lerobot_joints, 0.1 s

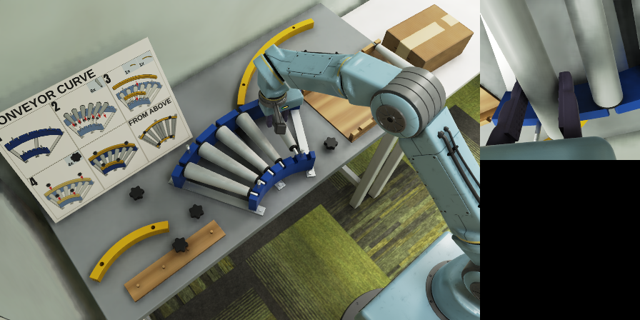R joints -7 46 0 75 -19 73 2, 662 76 86, -5 2 -100, 29 96 0, 33. Torso joints 504. Base. Camera 195 553 993, 40 -32 -86, -62 -78 0
{"j1.pos": -6.8, "j2.pos": 46.1, "j3.pos": -0.2, "j4.pos": 75.0, "j5.pos": -18.6, "j6.pos": 72.8, "j7.pos": 2.5, "grip.pos": 45, "t1.pos": 503.9, "forward.pos": 0.0, "left.pos": 0.0, "turn_left.pos": 0.0}

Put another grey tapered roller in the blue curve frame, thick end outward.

{"j1.pos": -6.8, "j2.pos": 47.4, "j3.pos": -0.1, "j4.pos": 76.1, "j5.pos": -17.7, "j6.pos": 69.9, "j7.pos": 3.5, "grip.pos": 1, "t1.pos": 504.0, "forward.pos": 0.0, "left.pos": -0.2, "turn_left.pos": 0.0}
